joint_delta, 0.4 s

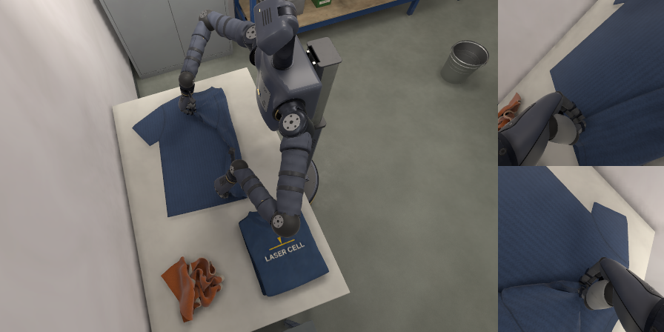R joints 65 62 -90 117 59 -70 58, 412 -247 844, -44 -2 -90, 90 4 -44, 0, tips 11 50 120, 18 58 126, 3 60 126, -12 52 122, -28 54 109. L joints 63 65 -102 135 28 -67 81, 359 214 837, -19 1 -98, -98 7 19, 0, tips 15 -48 120, 16 -61 126, 4 -56 123, -12 -53 122, -28 -55 110. Torso joints 721. Base. Camera 362 736 2113, -9 -42 -90, -96 28 -4

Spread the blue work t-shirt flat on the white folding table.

R509502506498521487489501t508523486i502479491m502488494r500501500l500500500 L532501513483605490451500t505476486i503523491m501506497r500499500l500499500 B500500500
